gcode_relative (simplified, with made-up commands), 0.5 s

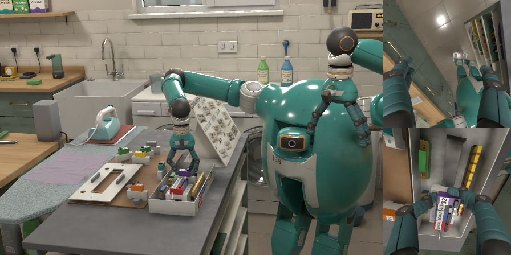R 357 -305 976, -1 0 -100, -67 74 1, 26, tips 0 -25 145, 12 8 142, -12 29 147. L 406 305 1249, 0 0 -100, 0 -100 0, 126, tips 0 75 145, 12 -74 147, -12 -74 147. Base. Camera 1467 837 1647, -68 -67 -30, -69 72 -5

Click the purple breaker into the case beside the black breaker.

T1 G91 G1 X4.3 Y1.5 Z-2.9 A0.7 B0.1 C0.0 S11.6
